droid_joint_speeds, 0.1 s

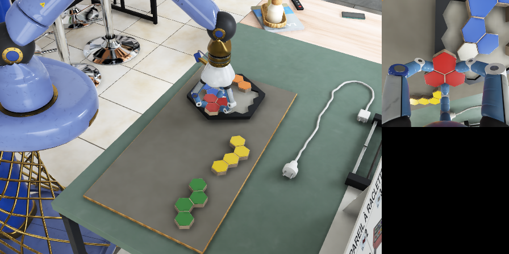R joints -35 45 -24 89 22 51 -20, 551 160 55, -1 0 -100, 93 38 -1, 43, tips 0 -30 136, 26 13 132, -25 14 132. Torso joints 511. Base. Camera 728 -795 864, -19 71 -68, 97 26 0

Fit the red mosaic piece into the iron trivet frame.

[0.16, 0.54, 0.20, -1.05, -0.10, 0.52, -0.55, 0.80, 0.000, 0.000, 0.000, 0.000, 0.000, 0.000, 0.000, 0.000, 0.000, 0.023, 0.000, 0.000, 0.00]
